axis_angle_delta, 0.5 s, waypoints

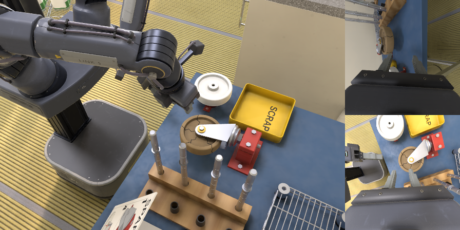R 596 -134 216, 6 31 -95, 97 -26 -2, 34. L 497 -38 74, 79 -31 -52, -50 16 -85, 56. Base. Camera 803 -538 778, -30 52 -80, 89 46 -3

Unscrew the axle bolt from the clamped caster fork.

right position: 5.0 3.3 -7.3; rotation: -0.98 0.21 -0.05 18.1
left position: 4.4 -2.9 -0.6; rotation: -0.26 -0.96 0.11 30.5
base: 0.0 0.0 0.0
